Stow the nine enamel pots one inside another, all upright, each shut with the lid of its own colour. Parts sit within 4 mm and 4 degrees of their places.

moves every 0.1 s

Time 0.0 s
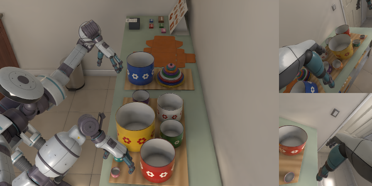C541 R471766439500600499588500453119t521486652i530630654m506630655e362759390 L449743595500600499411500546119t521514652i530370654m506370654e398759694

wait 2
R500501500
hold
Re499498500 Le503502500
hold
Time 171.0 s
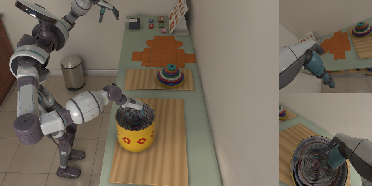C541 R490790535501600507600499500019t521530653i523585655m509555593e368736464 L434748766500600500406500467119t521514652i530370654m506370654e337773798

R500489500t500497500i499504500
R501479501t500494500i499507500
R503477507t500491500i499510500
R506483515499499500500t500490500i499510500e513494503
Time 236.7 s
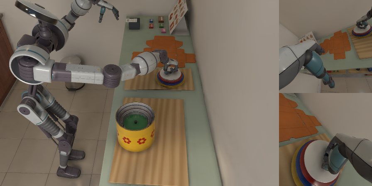C541 R556824682501600500590500543003t524540632i527573634m509554588e453756588 L434748766500600500406500467119t521514652i530370654m506370654e337773798

R500492500m500500496
R500484500t501511496m500500496
R500479500i502490495m500500496
R500480500
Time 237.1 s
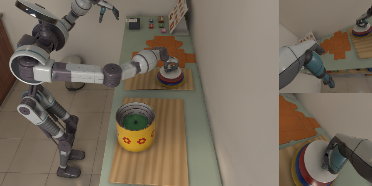C541 R556819682501600500590499543003t524540633i528573635m509554583e453754587 L434748766500600500406500467119t521514652i530370654m506370654e337773798

R500484500m500500496
R500491500
hold
Rm500502499
hold
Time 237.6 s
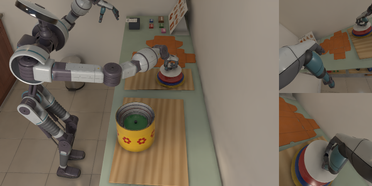C541 R556815682500600500590500543004t523540633i528573635m509555579e454752587 L434748766500600500406500467119t521514652i530370654m506370654e337773798

R500498500
R499492498
R497485494
R493479485500501500500e502487476
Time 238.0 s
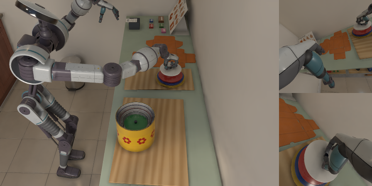C541 R555811681501600500590499543004t523540633i528573635m509556579e454751585 L434748766500600500406500467119t521514652i530370654m506370654e337773798

R489477476500502500500e502486465
R485476465500503500500e500487454
R481478458500504501500e497490447
R479479454500504501500e494489444
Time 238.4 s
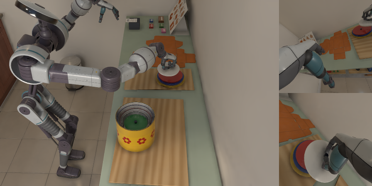C541 R549801666502600500592498538004t523540633i528573635m509556579e454746567 L434748766500600500406500467119t521514652i530370654m506370654e337773798

R477482452500504501500e492491445
R477484451500504501500e489491446
R477485451500504502500t503511495e486492448
R477486450499504502500e484492451
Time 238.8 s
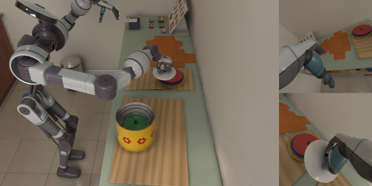C541 R540795646502600500594498533004t524540633i528573635m509556579e450742544 L434748766500600500406500467119t521514652i530370654m506370654e337773798

R477487450499504501500e482493452
R477488450500504501500e480493453
R477488450500504501500e479493455
R478487450500505501500e477492457
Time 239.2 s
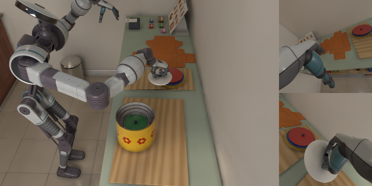C541 R530790626502600500596498527004t524540633i528573635m509556579e442740524 L434748766500600500406500467119t521514652i530370654m506370654e337773798

R477487451499505501500e475493458
R477486451499504502500e474492460
R477487450499504502500e472493460
R478487450500504501500e469493460
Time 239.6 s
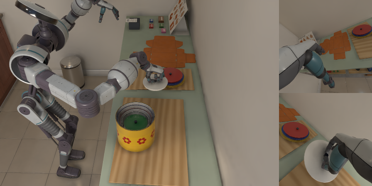C541 R521785605502600499598499521004t524540633i528573635m509556579e431737507 L434748766500600500406500467119t521514652i530370654m506370654e337774798

R477488450500504501500e467493462
R477487450500505501500e466493464
R477487450499505501500e465493466
R477487451499504501500e464494468
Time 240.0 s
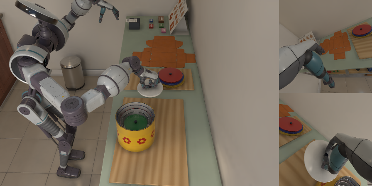C541 R512780585502600498599499515004t524540633i528573635m509556579e417734491 L434748766500600500406500467119t521514652i530370654m506370654e337774798

R478486451500504501500e462493469
R477487450500505501500e460494470
R477489449499505501500e459495472
R477490451499504501500e460497475
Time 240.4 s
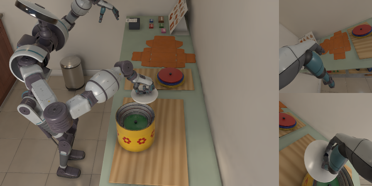C541 R503775565501600498600499509004t524540633i528573635m509556579e400732479 L434748766500600500406500467119t521514652i530370654m506370654e337773798

R478492452500504501500e459497477
R480496455500504501500e460498479
R482497459500504500500
R484504465499503500500
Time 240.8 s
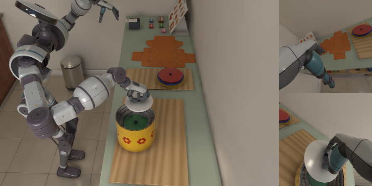C541 R494774547501600498600499503004t524540633i528573635m509556579e384732470 L434748766500600500406500467119t521514652i530370654m506370654e337773798

R486506470499503500500
R489511476
R491515480500502501500
R494521486
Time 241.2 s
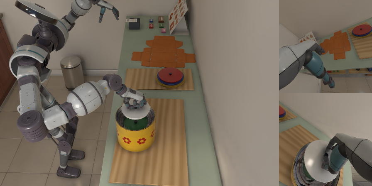C541 R490779537501600498600499500004t524540633i528573635m509556579e374733466 L434748766500600500406500467119t521514652i530370654m506370654e337773798

R496527491
R498534495
R499535498e498506500
R500530500e498504499
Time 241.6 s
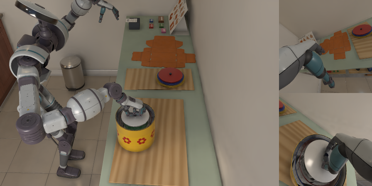C541 R489792535500600498600500500004t524540633i528573635m509556579e371736465 L434748766500600500406500467119t521514652i530370654m506370654e337773798

R500521501
R499511501
hold
Rt503511495
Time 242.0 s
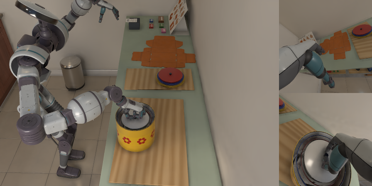C541 R489797535500600498600500500004t524540633i528573635m509556579e371737465 L434748766500600500406500467119t521514652i530370654m506370654e337773798

hold
hold
R500502499500500499500
R500506498
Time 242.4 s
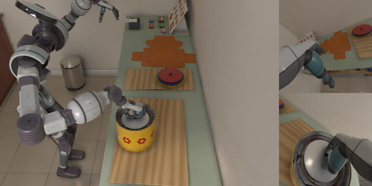C541 R489797535501600498600499500004t525540633i528573635m509556579e371737465 L434748766500600500406500467119t521514652i530370654m506370654e337773798

R500509498499500499500
R500509499
R499509500
R500509500
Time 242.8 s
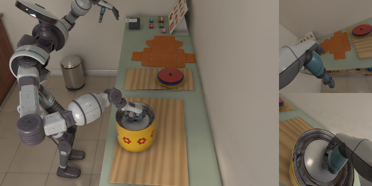C541 R489801535502600497600498500004t525540633i528573635m509556579e371738465 L434748766500600500406500467119t521514652i530370654m506370654e337773798

hold
hold
hold
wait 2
Rt501506498i500495498
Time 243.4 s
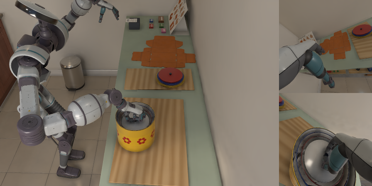C541 R489802535502600497600498500004t525540633i528573635m509556579e371739465 L434748766500600500406500467119t521514652i530370654m506370654e337773798

R500497500t501500500i500499500
R499487500t500499500i500501500
R500474501
R500460501t500500499i500501499
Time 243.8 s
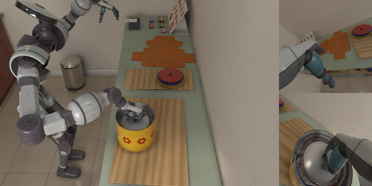C541 R489797535502600497600498500006t525539633i528573635m509556579e370738465 L434748766500600500406500467119t521514652i530370654m506370654e337773798

R500454502t499496500i499506500m500499506e502487500
R503459506i498506500m500498509e506487501
R507470513500499500500t499498501i498505501m500498509
R512482524500498501500m500500507
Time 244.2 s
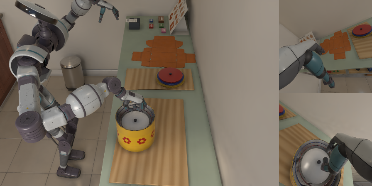C541 R490781537503600497600497501011t524535633i526579635m509554587e373733466 L433748766500600500406500467119t521514652i530370654m506370654e337773798

R516489533500497501500m500500505
R521496543500496500500
R523501549500496500500e545500520
R524506553501496500500m500500501e547501523
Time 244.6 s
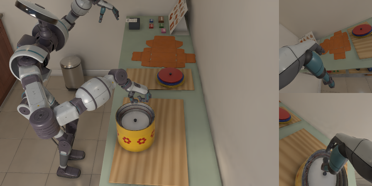C541 R498778554502600497600499506011t524536634i526580635m509554592e389733472 L434748766500600500406500467119t521514652i530370654m506370654e337773798

R525508553501496500500e547503526
R524513553500495500500e545506528
R524512552500495499500e543506530
R524513552500495499500e541507531
